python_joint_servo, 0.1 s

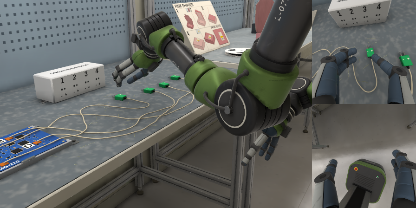R joints -8 -6 89 58 -83 65, 432 -37 704, 21 34 -92, 33 -91 -26, 126, tips 0 -75 146, 12 74 147, -12 74 147. L joints 2 14 99 20 -69 86, 705 263 933, 63 39 -67, 34 -92 -22, 35, tips 0 27 146, 12 -25 147, -12 -25 147. Torso joints 607. Camera -178 629 1190, 83 -44 -33, -48 -88 -3
right.servo_j([-0.135, -0.113, 1.558, 1.012, -1.441, 1.140])
right.gripper.move(0.126)
right.move_thumb(0.000, -0.075, 0.146)
right.move_index(0.012, 0.074, 0.147)
right.move_middle(-0.012, 0.074, 0.147)
left.servo_j([0.043, 0.252, 1.736, 0.350, -1.196, 1.501])
left.gripper.move(0.035)
left.move_thumb(0.000, 0.027, 0.146)
left.move_index(0.012, -0.025, 0.147)
left.move_middle(-0.012, -0.025, 0.147)
torso.move(0.607)

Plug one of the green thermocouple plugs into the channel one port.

right.servo_j([-0.134, -0.114, 1.559, 1.012, -1.442, 1.139])
left.servo_j([0.042, 0.263, 1.760, 0.344, -1.229, 1.516])
left.move_thumb(0.000, 0.026, 0.145)
left.move_index(0.012, -0.025, 0.146)
left.move_middle(-0.012, -0.025, 0.146)
torso.move(0.593)
